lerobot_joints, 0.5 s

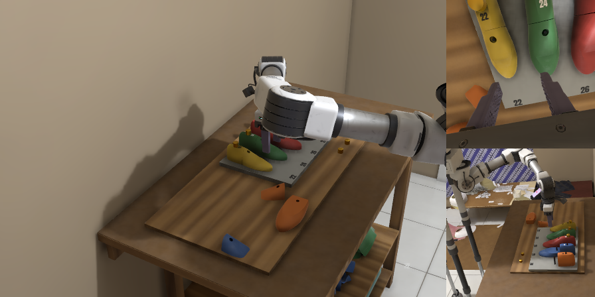R joints -33 104 100 103 78 77 -64, 721 -154 101, 0 -1 -100, -6 -100 1, 54. Torso joints 632. Base. Camera 199 1065 928, 41 -74 -54, -89 -46 -4
{"j1.pos": -32.8, "j2.pos": 104.4, "j3.pos": 99.9, "j4.pos": 102.8, "j5.pos": 77.7, "j6.pos": 77.0, "j7.pos": -63.6, "grip.pos": 49, "t1.pos": 631.5, "forward.pos": 0.0, "left.pos": 0.0, "turn_left.pos": 0.0}

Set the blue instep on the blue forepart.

{"j1.pos": -50.3, "j2.pos": 105.0, "j3.pos": 100.3, "j4.pos": 109.7, "j5.pos": 78.8, "j6.pos": 75.6, "j7.pos": -52.9, "grip.pos": 49, "t1.pos": 631.5, "forward.pos": -0.2, "left.pos": 0.0, "turn_left.pos": 0.0}
